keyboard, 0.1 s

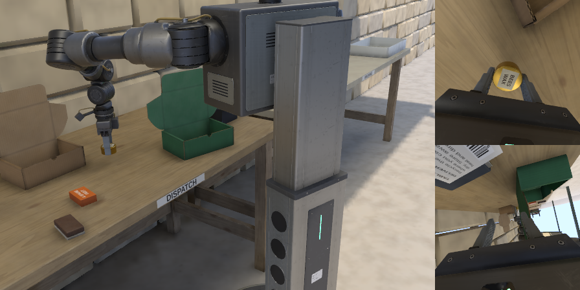R -5 476 1824, -69 50 -53, 61 0 -79, 56. L -411 578 1435, 0 100 1, -13 0 99, 55. Base. Camera 645, -1 37 93, 100 3 0

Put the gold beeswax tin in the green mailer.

L> x4
